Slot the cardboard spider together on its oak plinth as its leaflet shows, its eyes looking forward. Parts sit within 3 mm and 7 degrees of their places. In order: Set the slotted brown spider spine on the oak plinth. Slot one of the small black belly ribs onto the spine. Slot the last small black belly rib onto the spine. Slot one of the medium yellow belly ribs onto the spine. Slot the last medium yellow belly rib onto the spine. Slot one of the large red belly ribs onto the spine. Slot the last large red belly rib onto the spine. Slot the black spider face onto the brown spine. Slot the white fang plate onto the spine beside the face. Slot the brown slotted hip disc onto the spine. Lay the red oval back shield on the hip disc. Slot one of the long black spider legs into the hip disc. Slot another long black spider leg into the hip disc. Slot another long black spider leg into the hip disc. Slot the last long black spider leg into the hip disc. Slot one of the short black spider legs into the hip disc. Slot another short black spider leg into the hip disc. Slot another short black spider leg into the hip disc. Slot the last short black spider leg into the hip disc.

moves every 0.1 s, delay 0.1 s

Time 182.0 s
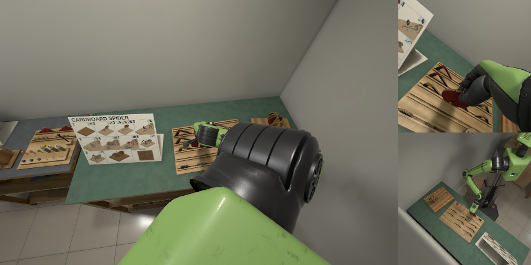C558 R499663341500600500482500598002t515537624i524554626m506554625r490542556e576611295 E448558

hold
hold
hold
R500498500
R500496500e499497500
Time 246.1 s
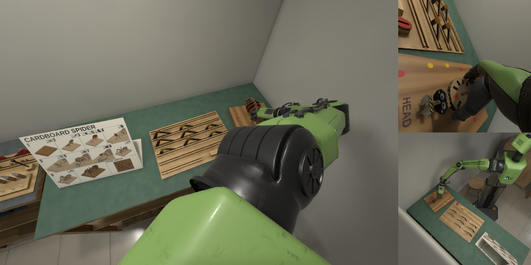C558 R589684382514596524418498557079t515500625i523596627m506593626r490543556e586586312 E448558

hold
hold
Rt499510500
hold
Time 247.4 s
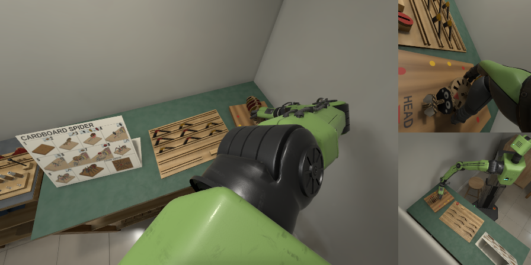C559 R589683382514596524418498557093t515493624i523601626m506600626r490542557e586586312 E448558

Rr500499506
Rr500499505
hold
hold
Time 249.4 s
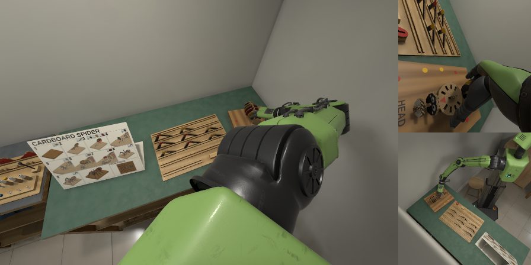C559 R589684382514596524418498557073t515489623i517604625m505551596r490540566e586586312 E448558

Ri499503499
Rm500499496
hold
hold
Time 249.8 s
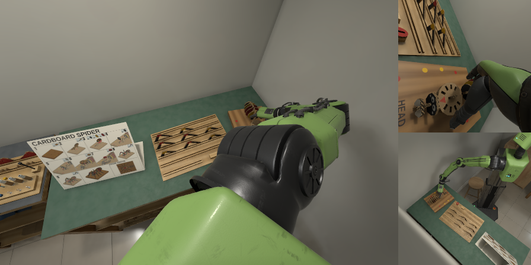C559 R589684382514596524418498557071t515488623i515605624m506544575r490540566e586586312 E448558

R488497496497498500500t500504501i500498500m500500499
R475495491493495499500t500514501i500490501
R464495486491492498500t500516501i500488501
R458498482490492497500t500513500i500485501
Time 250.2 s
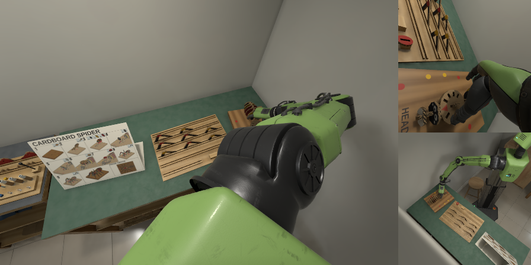C559 R582683379514597519415502553059t515497624i515598625m506544574r490540566e586582313 E448558

R456501479492493497500t500512500i500486500
R456504477494494497500t500507500i500488500
R458505474497496496500t500507500i500495500
R460507471500497497500t500503500i500498500
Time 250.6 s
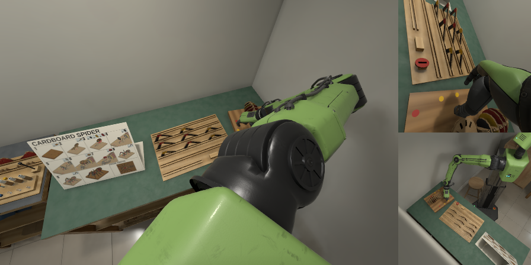C559 R563684370518598510411512543037t515511624i515582625m506544574r490540566e586572319 E448558

R463508467502497499500t500507500i500495500m500500498r500500499
R468509465503497500500t500499500i500499500m501500500r500500501
R473511467504497502500t500504500i500494500m500500499r500500499
R478513471504497504500t500499500i499501500m500500501r500500501
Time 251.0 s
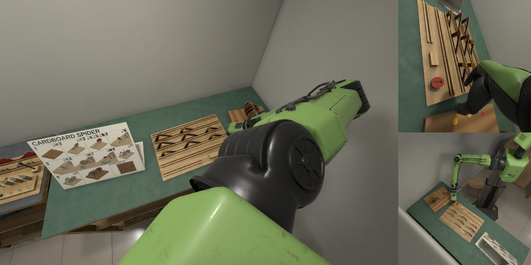C559 R548688356520597514409512540032t515514624i515579625m507544573r490540566e588574316 E448558

R484512477503497504500i500501500
R489511482503498504500i500503500
R494507490
R498502497
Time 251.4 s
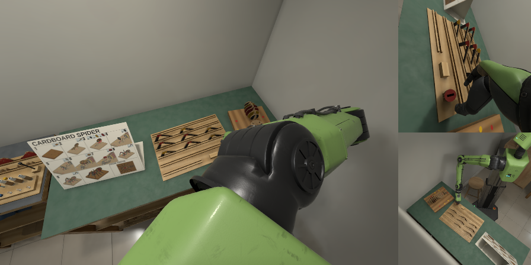C558 R541693347514597519407505537032t515514624i515579625m506544574r490540566e591584304 E448558

hold
hold
hold
hold
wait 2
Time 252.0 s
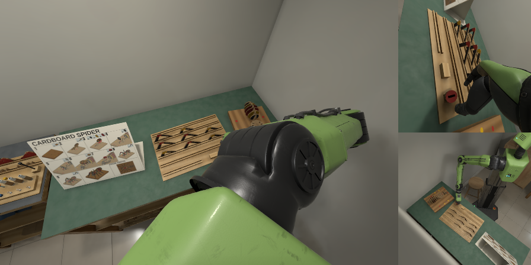C559 R541693347513597519407505537032t515514624i515579625m506544574r490540566e591585303 E448558

hold
R500502500
R500508500e500508500
R500514499e500514501
R500515500e500515501
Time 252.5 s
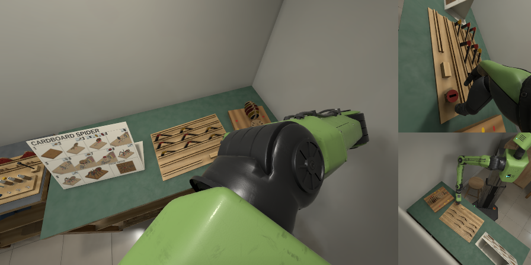C558 R541693347513597520407505537032t515514624i515579625m506544574r490540566e591585303 E448558

R500510501e500509501
hold
hold
R500500499
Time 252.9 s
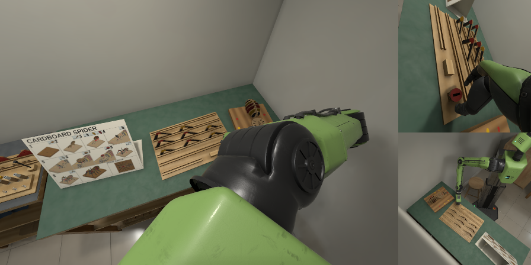C559 R541693347513597519407505537032t515514624i515579625m506544574r490540566e591585303 E448558

R500507498502501502500
R499515498504501503500
R499516498504501503500
R499513499503501502500
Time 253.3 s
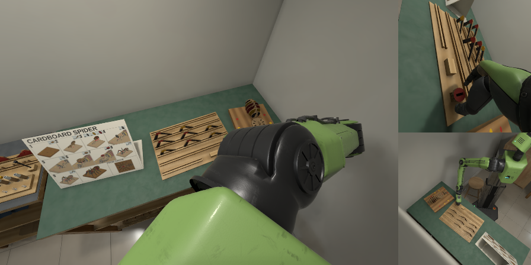C559 R541697346511597523408501538032t515514624i515579625m506544574r490540566e591590299 E448558

R499507499502501500500
hold
hold
R500500500
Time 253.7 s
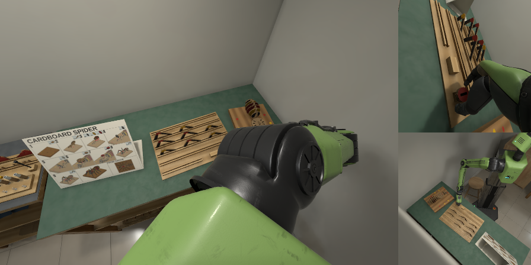C559 R541700346511596525408500539032t515514624i515579625m506544574r490540566e590595295 E448558

hold
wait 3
R500501500
hold
hold
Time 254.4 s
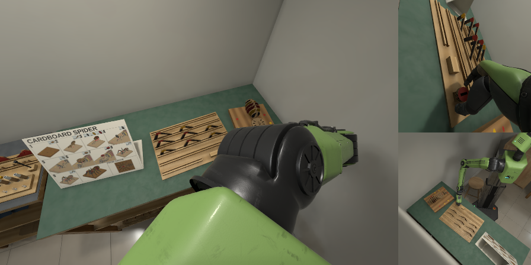C559 R541700346511596525408500540032t515514624i515579625m506544574r490540566e589595295 E448558

hold
Rt500505500i500495500
hold
Rt500505500i500495500
Rt500504500i500495500
Rt500504500i500495500
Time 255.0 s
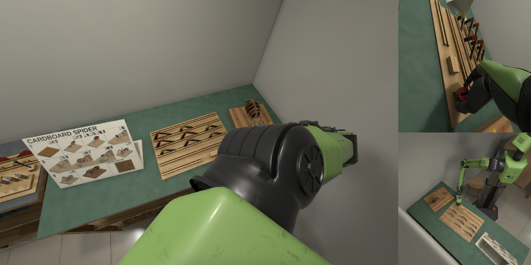C559 R541700346511596525408500540025t515519624i515575625m506544574r490540566e589595295 E448558

Rt500504500i500495500
Rt500504500i500495500
Rt500501500i500498500
Rt500505499i500495499m500500499r500500499
Rt501510498i501490498m500500497r500500497
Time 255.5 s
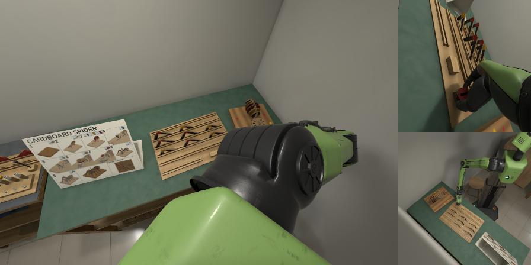C559 R541700346511596525408500539020t515522625i515570626m506544574r490540566e589595295 E448558

Rt501512497i501489497
Rt501513497i502487497m500500497r500500497
Rm500500497r500500497
Rm500500497r500500497
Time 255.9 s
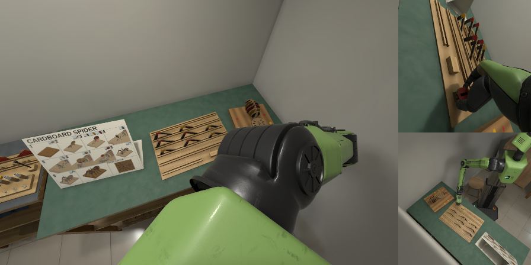C559 R541700346511596525408500539018t515523624i515569625m506544571r490540563e589595295 E448558

Ri501488497m500500497r500500497
hold
Rm500500497r500501497
R499497500
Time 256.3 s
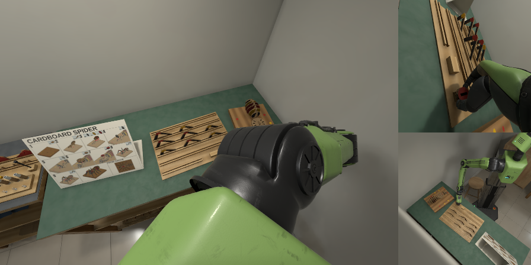C559 R541700346511596525408500539018t515523624i515569625m506544567r490540560e589595295 E448558

R499491500m500500497r500501498e500492500
R500486500e499486499
R501485499m500501498r500501499e500486498
R500491499e500491499
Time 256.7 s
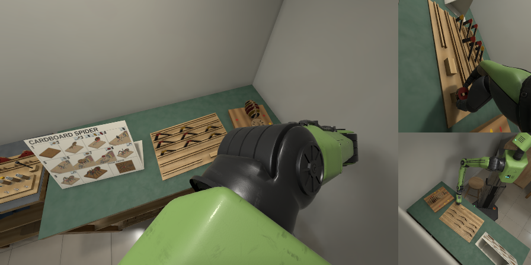C559 R541700346511596525408500539018t515523624i515569625m506544564r490541557e589595295 E448558

hold
hold
hold
hold
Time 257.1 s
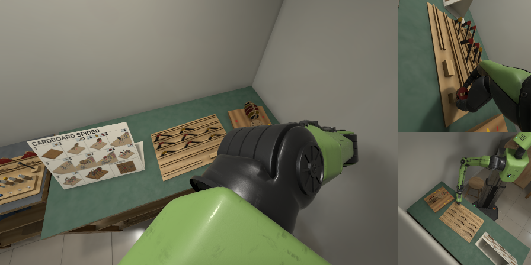C558 R541700346511596525408500540019t515523624i515569625m506545563r490542556e589595295 E448558

R510491507498500500500
R521483515495499499500
R529478523493499497500
R532477528492499497500
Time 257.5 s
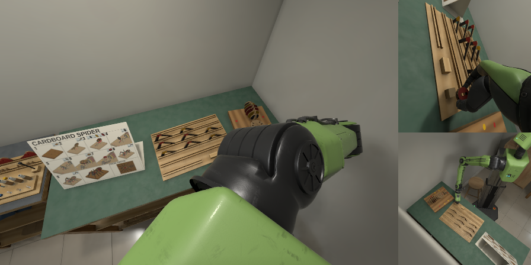C558 R545696350511597522408502539019t515523624i515569625m506545563r490542556e591589301 E448558

R533479530492500498500
R534481530494501499500
R536483529497502500500
R539485528499503501500
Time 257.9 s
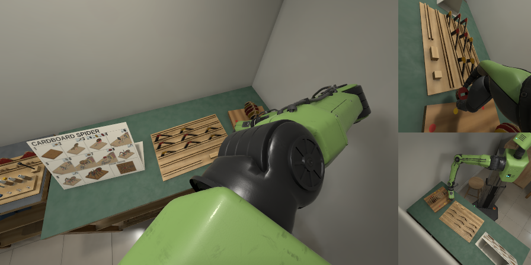C559 R560687361514598511408509538019t515523624i515569625m506545563r490542556e588575315 E448558

R540488528502504501500
R540491527505506502500
R537495524508508502500
R532498519509508501500t500512497r499501499
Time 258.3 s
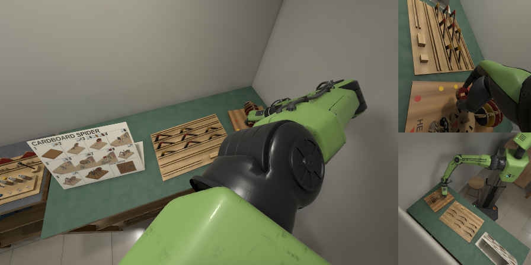C559 R577681374512599512410506544019t515523624i515569625m506545563r490542556e587575316 E448558

R525501514509507500500
R518502511507506499500
R510502506
hold
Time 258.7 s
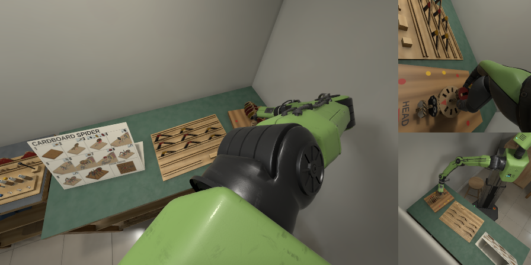C558 R588682381513597522416499553019t515523624i515569625m506545563r489543555e586583313 E448558

R500500501501500500500
hold
hold
R499501500
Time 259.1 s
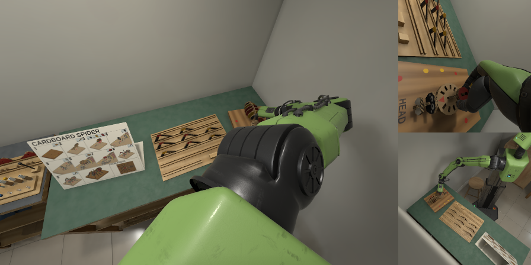C559 R589682381513596523416499554019t515523624i515569625m506545563r489543555e586584312 E448558

R499505500e500505500
R500512500e500512501
R501517501e500516501
R500515501e500515501
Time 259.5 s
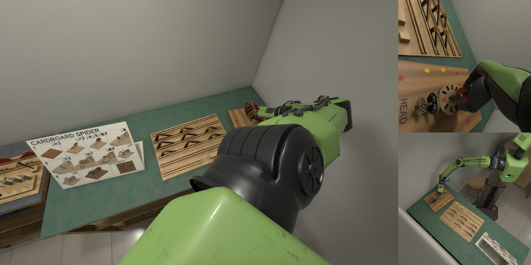C558 R589682381513596523416499554019t515523624i515569625m506545563r489543555e586584313 E448558

R500508500
hold
hold
hold
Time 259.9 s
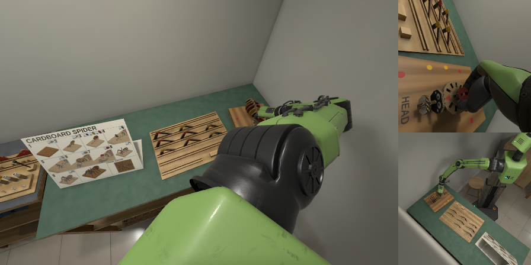C559 R589682381513596523416499554019t515523624i515569625m506545563r489543555e586584312 E448558

hold
R500500501
R499499501499501500500
R499499501
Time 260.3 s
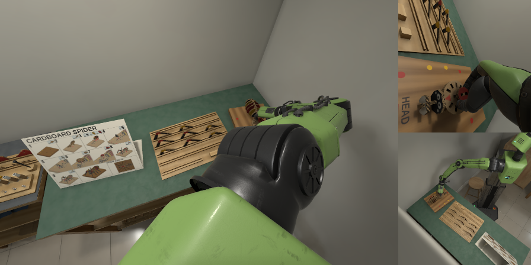C559 R589682381513596523416499554019t515523624i515569625m506545563r489543555e586584312 E448558

hold
hold
R500502500e500503500
R500506500e500508500
R500509500e500511500
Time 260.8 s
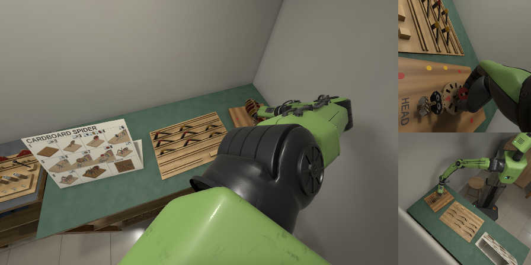C558 R589682382514596522416499555019t515523624i515569625m506545563r489543555e586584313 E448558

R500508500e500509500
hold
R500500500
hold
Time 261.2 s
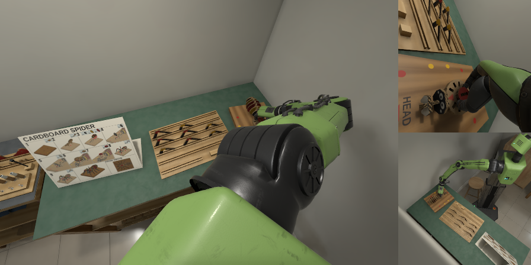C559 R589682382513597522416499555019t515523624i515569625m506545563r489543555e586584313 E448558

hold
hold
R500501500
R500503500
R500504500
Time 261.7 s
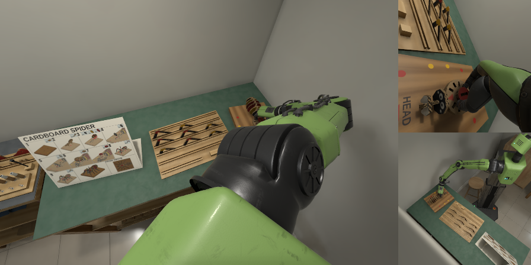C559 R589682382514596523416499555019t515523624i515569625m506545563r489543555e586584313 E448558

hold
hold
hold
Rt500506499i501494499
Rt500499500i500499500
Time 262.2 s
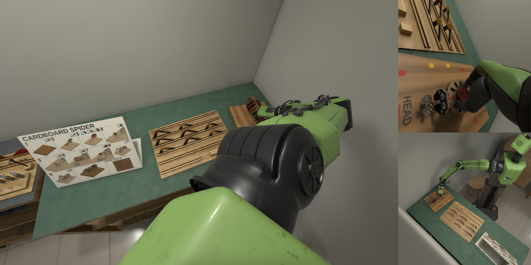C559 R589682382514596523417499555019t514523624i515569625m506545563r489543555e586584313 E448558

Rt500498500i500502500
Rt500497500i500503500
Rt500497500i500504500
Rt500497500
